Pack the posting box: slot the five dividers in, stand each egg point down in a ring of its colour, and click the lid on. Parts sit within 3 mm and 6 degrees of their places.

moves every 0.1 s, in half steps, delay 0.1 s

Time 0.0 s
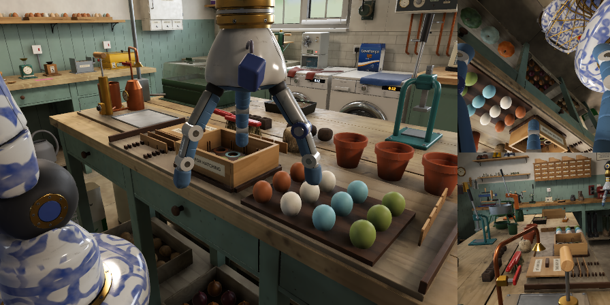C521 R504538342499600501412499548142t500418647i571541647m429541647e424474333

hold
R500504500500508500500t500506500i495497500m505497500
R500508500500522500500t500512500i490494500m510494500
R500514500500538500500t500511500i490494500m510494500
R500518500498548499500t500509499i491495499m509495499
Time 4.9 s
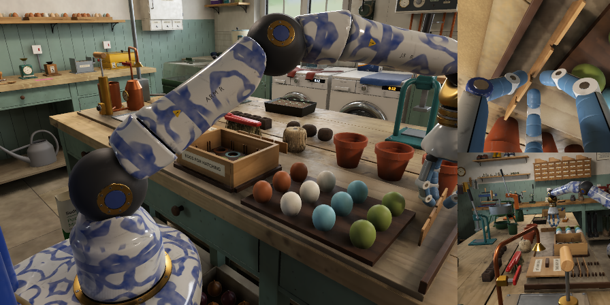C521 R599580393500600500425500566018t500483647i515509646m485509647e518509389

R498518509
R500526503
R501526498
R501522498
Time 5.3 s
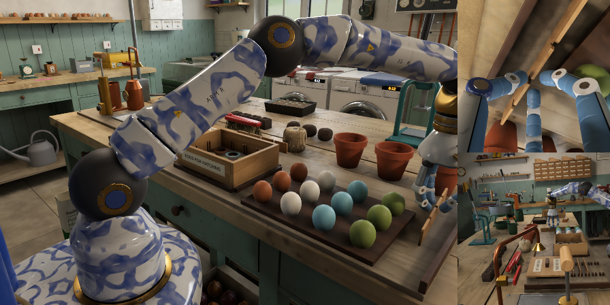C521 R599584394500600500425500566018t500483647i515509646m485509647e519510390

hold
hold
hold
R501500498
Rt500503500i498499500m503498500
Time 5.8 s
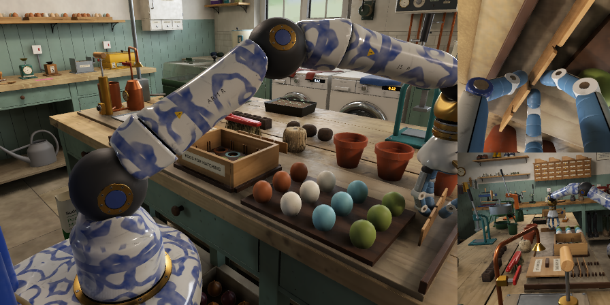C521 R599586393500600500425500566018t500483647i515509646m485509647e519510390

R500500500t500505500i496498500m504497500
Rt500505500m505497500
Rt500505500i496498500m505497500
Rt500505500i496498500m505497500
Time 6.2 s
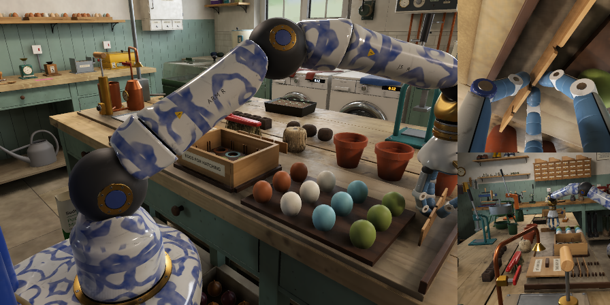C521 R599586393500600500425500566010t500487647i512507646m489506647e519510390

Rt500500499i496498500m501499499
Rt500500499i496497500
Ri495497500
Ri495496500
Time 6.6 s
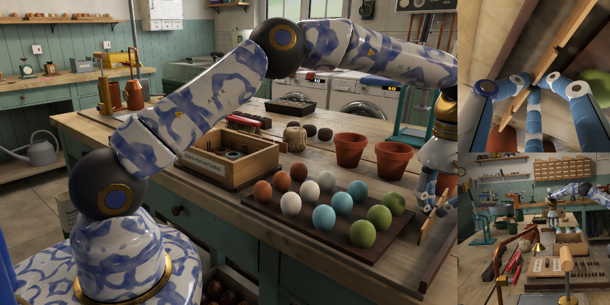C521 R599586393500600500425500566006t500488647i508505647m491506647e519510390

Rt500505497i495496496m506496497
Rt500510495i490493492m512493493
Rt500514493i486491489m516490490
hold
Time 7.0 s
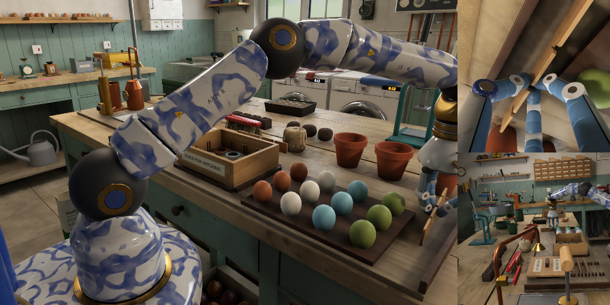C521 R599586393500600500425500566001t500489646i505504646m493504645e519510390

hold
R499474502i486491490
R493448505500502500500e488486505
R470426522496516502500
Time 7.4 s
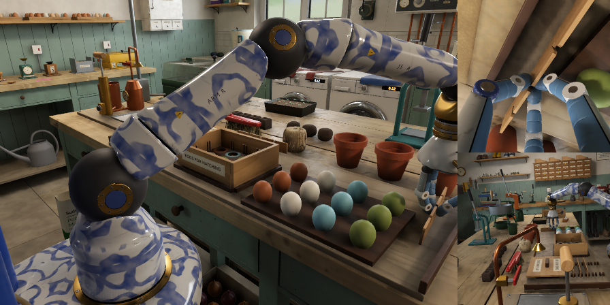C521 R599582394500600500425500567000t500489646i505504646m494504645e518509390

R446422546493532505500
R424432566489542506500
R410452575486544507500
R403468580486544507500
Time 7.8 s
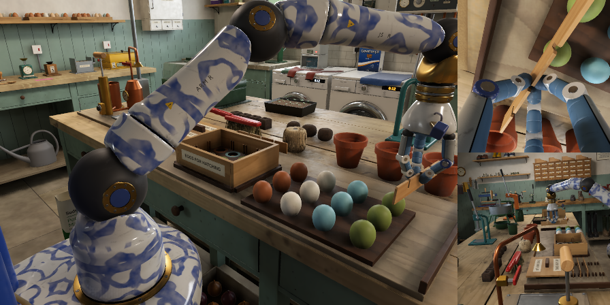C521 R586568403497600495442502582000t500489646i505504646m494504645e506500398

R399478582488544505500
R399486582486544504500e430482550
R398492583485544502500e432490550
R398496583483544504500e436496545
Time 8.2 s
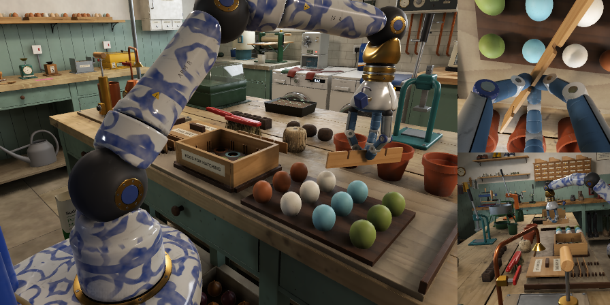C521 R565564419492599487470510595000t500489646i505504646m494504645e491495408

R398498583485544502500e440500541
R398502583483544501500e444506539
R398504583483544501500e447512539
R399502582483542498500e450514539
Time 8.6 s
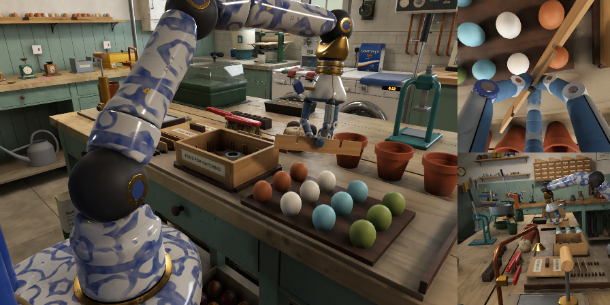C521 R544564436486597479501522598000t500489646i505504646m494504645e479496416

R399504582483542498500e453520538
R398504583483542498500e457526540
R401506583481542497500
R400508580481542497500
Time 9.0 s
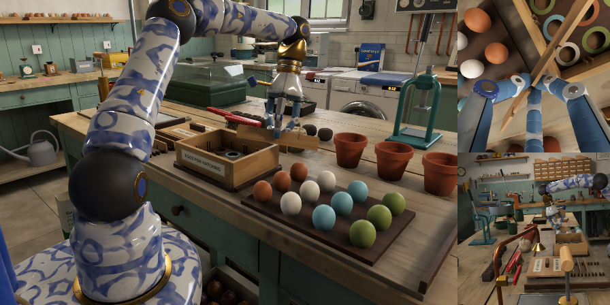C521 R523564453481594471530533589000t500489646i505504646m494504645e469501424

R403510577481540497500
R421512563486528498500
R443512546493514499500
R470508525497506500500
